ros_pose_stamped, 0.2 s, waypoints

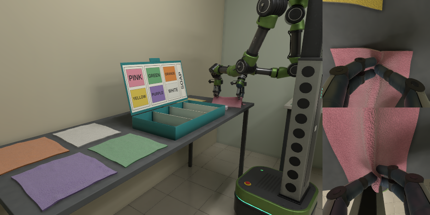R 357 -59 63, 0 -2 -100, 8 -100 2, 0, tips 0 -6 141, 12 8 144, -12 8 144. L 550 -44 63, 0 1 -100, 9 -100 -1, 0, tips 0 5 141, 12 -8 145, -12 -7 144. Base. Camera -414 1591 399, 69 -69 -23, -71 -71 0
right_pose: {position: {x: 0.3571, y: -0.0591, z: 0.0633}, orientation: {x: 0.999, y: 0.042, z: 0.001, w: 0.009}}
right_gripper: {position: 0.0000}
right_thumb: {thumb_x: 0.0000, thumb_y: -0.0064, thumb_z: 0.1410}
right_index: {index_x: 0.0115, index_y: 0.0082, index_z: 0.1440}
right_middle: {middle_x: -0.0115, middle_y: 0.0083, middle_z: 0.1440}
left_pose: {position: {x: 0.5498, y: -0.0442, z: 0.0633}, orientation: {x: -0.999, y: -0.043, z: 0.000, w: 0.007}}
left_gripper: {position: 0.0000}
left_thumb: {thumb_x: 0.0000, thumb_y: 0.0054, thumb_z: 0.1411}
left_index: {index_x: 0.0115, index_y: -0.0079, index_z: 0.1446}
left_middle: {middle_x: -0.0115, middle_y: -0.0072, middle_z: 0.1443}
base: {forward: 0.0000, left: 0.0000, turn_left: 0.000}

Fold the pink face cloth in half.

right_pose: {position: {x: 0.3569, y: -0.0581, z: 0.0871}, orientation: {x: 0.999, y: 0.042, z: -0.001, w: 0.010}}
right_thumb: {thumb_x: 0.0000, thumb_y: 0.0129, thumb_z: 0.1293}
right_index: {index_x: 0.0115, index_y: -0.0088, index_z: 0.1355}
right_middle: {middle_x: -0.0115, middle_y: -0.0090, middle_z: 0.1355}
left_pose: {position: {x: 0.5495, y: -0.0432, z: 0.0871}, orientation: {x: -0.999, y: -0.042, z: 0.001, w: 0.008}}
left_gripper: {position: 0.0002}
left_thumb: {thumb_x: 0.0000, thumb_y: -0.0143, thumb_z: 0.1292}
left_index: {index_x: 0.0115, index_y: 0.0106, index_z: 0.1353}
left_middle: {middle_x: -0.0115, middle_y: 0.0104, middle_z: 0.1352}
base: {forward: -0.0001, left: 0.0004, turn_left: 0.000}
